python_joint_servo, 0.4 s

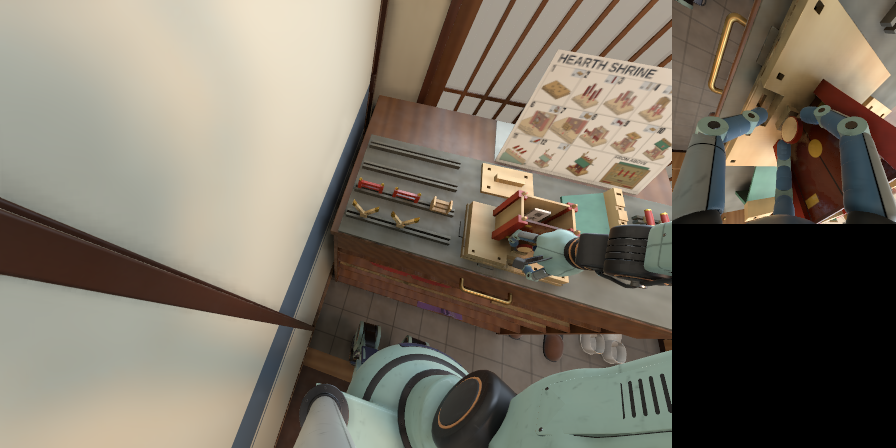R joints 30 11 137 62 15 -88, 347 -161 70, 34 0 -94, 94 0 34, 44, tips 0 -30 147, 26 15 147, -26 15 147. Torso joints 276. Base. Camera 30 228 641, 40 12 -91, 30 -95 0
arm.servo_j([0.526, 0.192, 2.397, 1.077, 0.270, -1.538])
arm.gripper.move(0.044)
arm.move_thumb(0.000, -0.030, 0.147)
arm.move_index(0.026, 0.015, 0.147)
arm.move_middle(-0.026, 0.015, 0.147)
torso.move(0.276)
base.move(0.000, 0.000, 0.000)

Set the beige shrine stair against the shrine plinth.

arm.servo_j([0.545, 0.115, 2.406, 0.891, 0.317, -1.361])
arm.move_middle(-0.025, 0.015, 0.147)
